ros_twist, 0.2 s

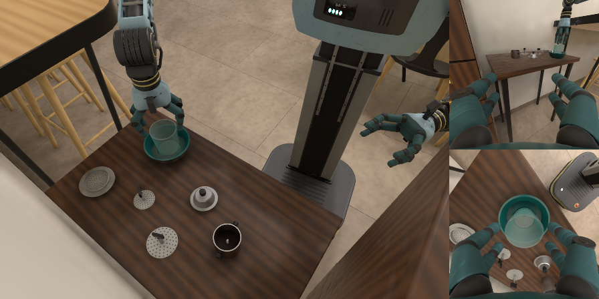R 441 -351 111, 0 0 -100, -64 77 0, 72, tips 19 -44 131, 19 44 131, -19 44 131, -19 -44 131. L 229 153 65, 76 -64 -8, -64 -77 2, 85, tips 19 51 131, 19 -51 131, -19 -51 131, -19 51 131. Base. Camera 790 40 654, -51 -31 -80, -46 89 -5

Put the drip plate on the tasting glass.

right_twist: {linear: {x: 0.002, y: 0.004, z: 0.055}, angular: {x: 0.00, y: 0.00, z: 0.00}}
right_gripper: {position: 0.072}
right_thumb: {thumb_x: 0.000, thumb_y: 0.000, thumb_z: 0.000}
right_index: {index_x: 0.000, index_y: 0.000, index_z: 0.000}
right_middle: {middle_x: 0.000, middle_y: 0.000, middle_z: 0.000}
right_ring: {ring_x: 0.000, ring_y: 0.000, ring_z: 0.000}
left_twist: {linear: {x: 0.000, y: 0.000, z: 0.000}, angular: {x: 0.00, y: 0.00, z: 0.00}}
left_gripper: {position: 0.086}
left_thumb: {thumb_x: 0.000, thumb_y: 0.000, thumb_z: 0.000}
left_index: {index_x: 0.000, index_y: 0.000, index_z: 0.000}
left_middle: {middle_x: 0.000, middle_y: 0.000, middle_z: 0.000}
left_ring: {ring_x: 0.000, ring_y: 0.000, ring_z: 0.000}
cmd_vel: {linear: {x: 0.000, y: 0.000}, angular: {z: 0.00}}
